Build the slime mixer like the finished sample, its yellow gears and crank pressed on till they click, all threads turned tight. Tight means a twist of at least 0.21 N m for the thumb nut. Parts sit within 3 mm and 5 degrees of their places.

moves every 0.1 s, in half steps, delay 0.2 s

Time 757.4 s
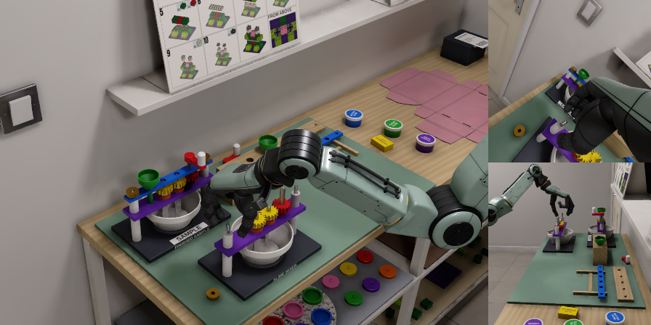C535 R498708501496600507420492560044t519525649i531588650m508588650r487548579e602695491

R544486595499504498500
R544486595500504500500
R544488595500504500500
R543488593499504498500
R543488593499504498500
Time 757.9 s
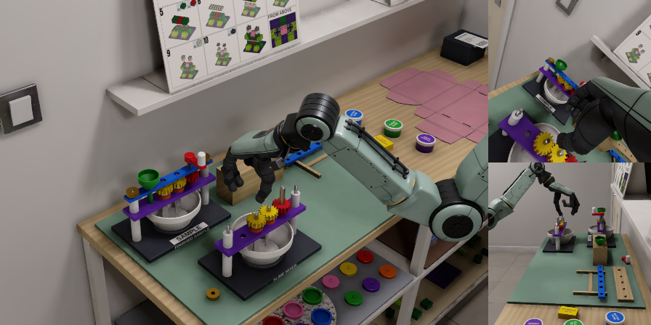C535 R509703525496600506422493562044t519525649i531588650m508588650r487548580e608698500

R544490595499506498500
R544494595
R543498596500504500500
R543504596500504500500
R543510593500504500500
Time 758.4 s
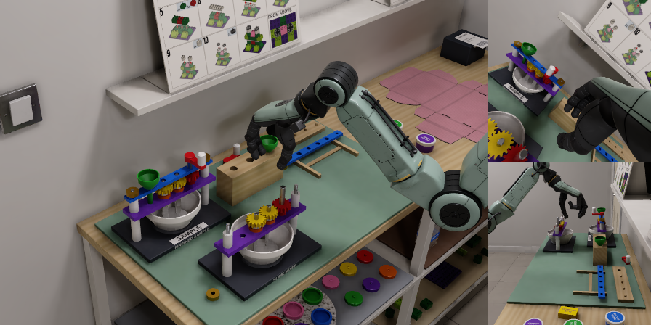C535 R521701551497600505424495565044t519525649i531588650m508588650r487548580e612698509

R543516593500504500500
R543520593499504498500
R542524592499504498500
R542528592500504500500
R544530591500506500500
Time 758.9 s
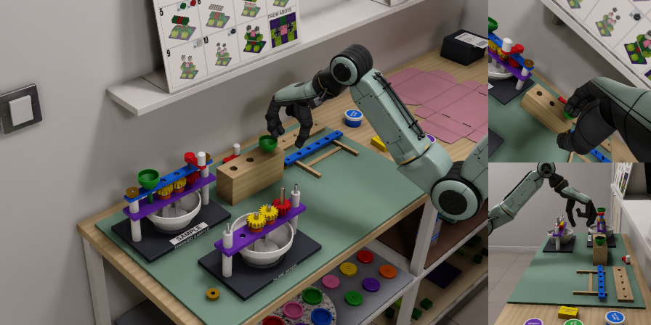C535 R533705577498600503427496568044t519525649i531588650m508588650r487548580e617698518

R544530591
R541530590502504499500
R541532590500504500500
R541534590500504500500
R540538586500504500500
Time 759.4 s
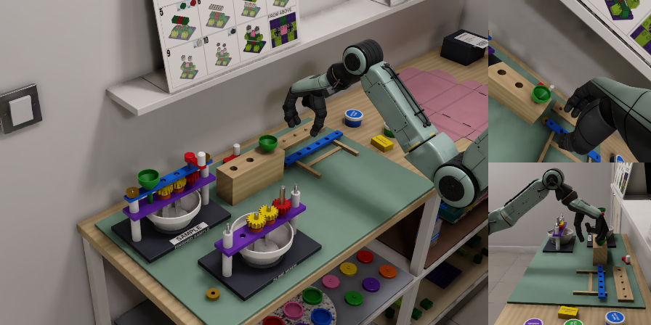C535 R545713602498600502429497571044t519525649i531588650m508588650r487548580e620697527

R532552569502504499500
R522566550
R512562526503502501500
R503546508
R499524498
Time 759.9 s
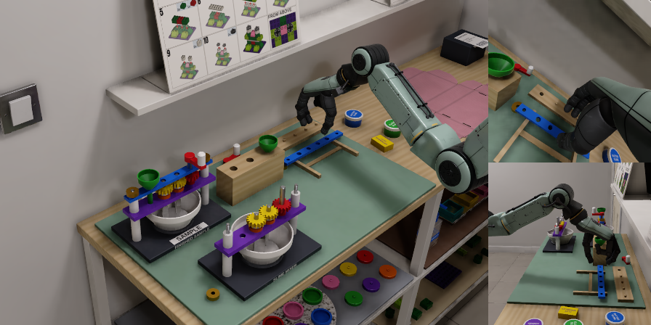C535 R554727621499600501431498573044t519525649i531588650m508588650r487548580e623696532

R498508497500500500500
hold
R500500500
R500502500t500502500i500498500m500498500
R500520500t500505500i500495500m500495500
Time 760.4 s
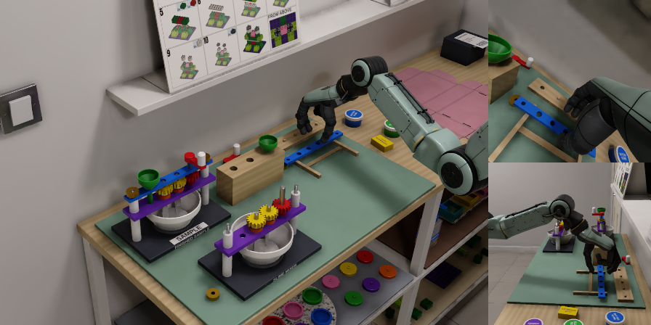C535 R554732621498600502431498573044t519525649i531588650m508588650r487548580e624696531

R500538500i500495500m500495500
R498544501t500505500i500495500m500495500
R498540501t500504500i500495500m500495500
R499524498t500504500i500495500m500495500
Rt500504500i500495500m500494500
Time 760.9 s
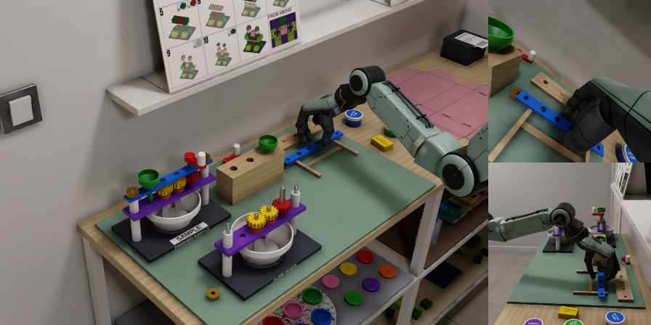C535 R553741622498600501431498573031t519531649i531581650m508581650r487548580e624696530

R500500500t500504500i500495500m500494500
Rt500504500i500495500m500494500
Rt500504500i500495500m500494500
Rt500500499i500497500m500500499
Rt501507498i499497499m500497498r500500499
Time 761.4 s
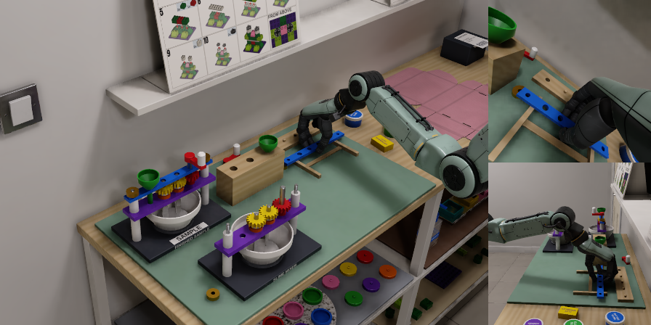C535 R553742622498600502431498573019t519535649i531574650m508573651r487548580e624697530

Rt501515496i499495498m500494497r500500497
Rt502520495i499493497m499491497r500500496
Rt502518495i499492497
Ri499491497m499491496r500500496
hold
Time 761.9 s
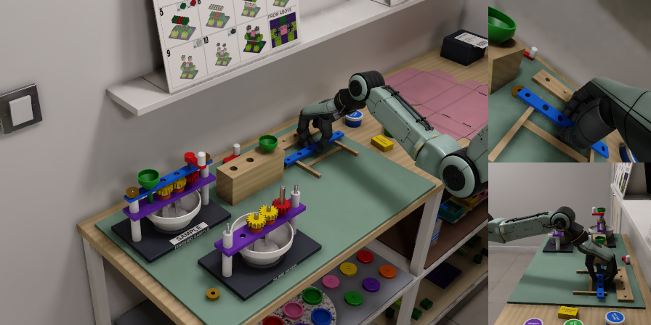C535 R553742622498600502431498573017t520537648i531573650m508573650r487548576e624697530

R500498500r500500497
R500492500r500501497
R500484500
R501464497t501518495r500501497
R499444491
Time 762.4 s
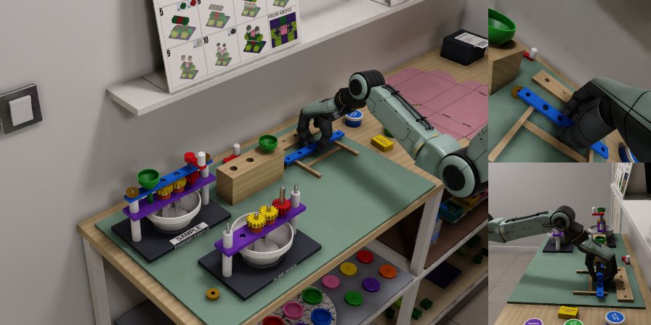C535 R553740621498600502431498573017t520537649i531573650m508573650r487549571e624697530

R498424478r500501498
R499414461
R499420439500500500500
R496430424r500502499
R494442413
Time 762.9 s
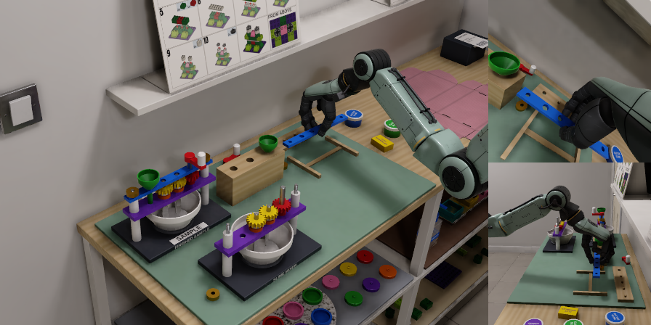C535 R553721613498600503432496573017t520537649i531573650m508573650r487550568e624697528

R492448410
R486454407
R480458406
R475464405
R467470404
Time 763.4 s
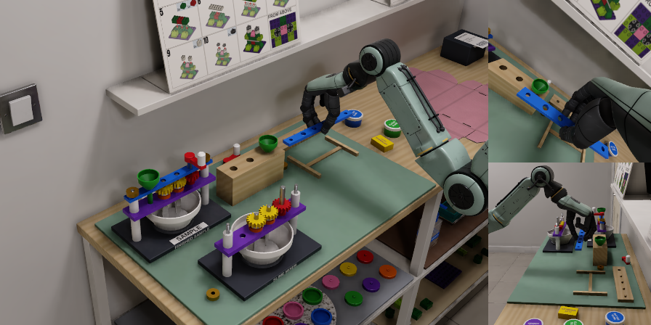C535 R550706589497600503432496573017t520537649i531573650m508573650r487552567e624700518

R462476403
R457482404
R454486406
R451488408
R451488408
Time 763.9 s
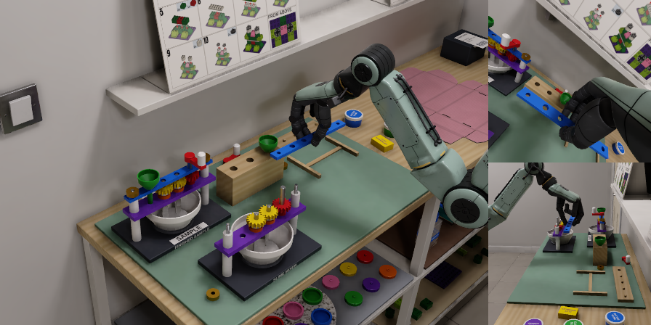C535 R540700563498600503432497573017t520537649i531573650m508573650r487552567e620701510

R451490408
R452490410
R452490410
R451490408
R452490410
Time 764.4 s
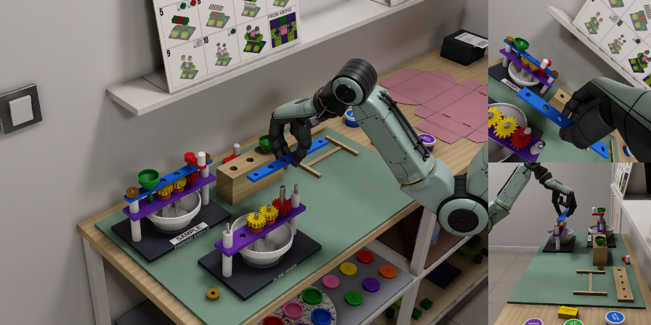C535 R526697538498600503432497573017t520537649i531573650m508573650r487552567e613699503

R454492413
R458500423
R472514449
R489528479
R498522497
